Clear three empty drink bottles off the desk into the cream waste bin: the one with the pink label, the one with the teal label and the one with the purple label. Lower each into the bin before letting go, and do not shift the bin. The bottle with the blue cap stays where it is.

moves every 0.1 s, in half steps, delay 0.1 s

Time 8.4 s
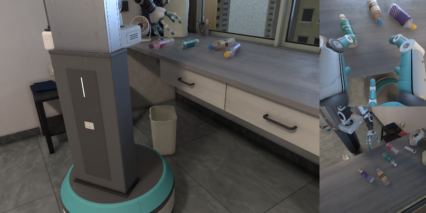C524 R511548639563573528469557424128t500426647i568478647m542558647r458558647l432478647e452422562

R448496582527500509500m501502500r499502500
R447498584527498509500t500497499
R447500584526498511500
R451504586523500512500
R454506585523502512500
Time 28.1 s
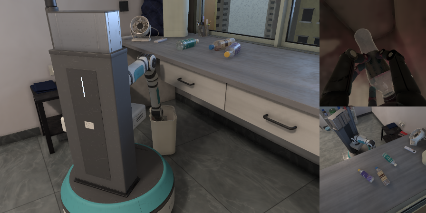C524 R501741682517581557472449581066t500479643i525491647m531541646r469540646l475491648e478594617

Ri487505494m494494499r506494499l513505494
Ri496502498m498498500r502498500l504502498
Rt500499500i501500500m500501500r500501500l499500500
hold
Rt500498500m500501500r500501500
Ri501500500m500501500r500501500l499500500
Rt500497500i502499499m501502500r499502500l497499499
Rt500489502i508498499m504506500r496506500l492498499
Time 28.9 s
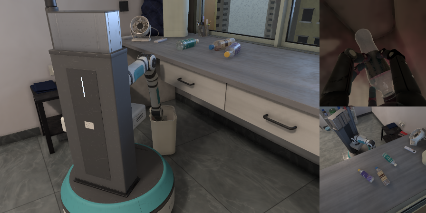C524 R501741682517581557472449581071t500476643i527490648m533543646r468542646l473490648e478594617

Rt500482503i513496499m506510500r494509500l487497499
Rt500483503i514496499m504507500r496507500l486496499
Rt500488502i510497500m501503500r499503500
Rm499499500r501500500
Rm498498500r502498500l498500500
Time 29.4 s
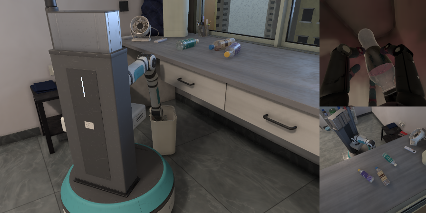C524 R501741682517581557472449581094t500456647i542486647m536549646r464548646l457486646e478594617

Ri501500500m498497500r502498500
Rm498497500r502497500
Rm498497500r502498500
Rm498497500r502497500
Rm498497500r502497500
Rm498498500r502497500
Rm498498500r502497500
Rm498498500r502498500
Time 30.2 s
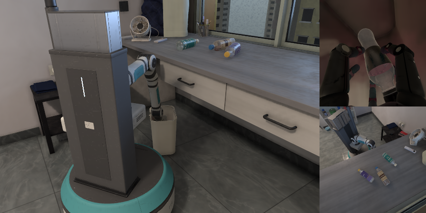C524 R501741682517581557472449581087t500456647i543486647m533545646r468544646l457486646e478594617

Rm498498500r502498500
Rm499498500r502498500
Rr502497500
R500496500r502497500
R499480502503500499500r502497500
